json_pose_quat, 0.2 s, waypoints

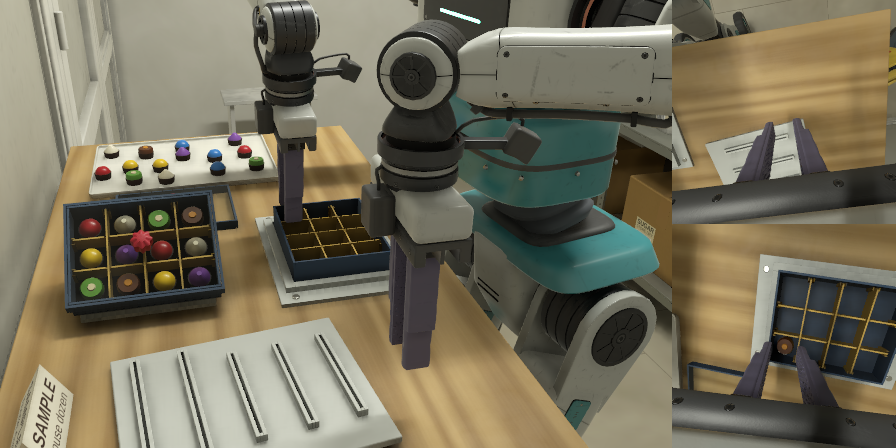R 368 -63 52, -2 -13 -99, 14 98 -13, 37. L 385 339 86, 0 0 -100, 16 99 0, 28. Base. Camera 647 807 475, -33 -83 -45, -93 37 0
{"right": {"position": [0.368, -0.063, 0.052], "rotation": [0.005, -0.073, -0.995, 0.066], "gripper": 0.037}, "left": {"position": [0.385, 0.339, 0.086], "rotation": [0.001, 0.078, 0.997, 0.001], "gripper": 0.028}, "base": [0.000, 0.000, 0.000]}

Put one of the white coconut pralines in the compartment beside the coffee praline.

{"right": {"position": [0.377, -0.081, 0.069], "rotation": [0.006, -0.042, -0.997, 0.061]}, "left": {"position": [0.385, 0.339, 0.087], "rotation": [0.002, 0.078, 0.997, 0.001]}}
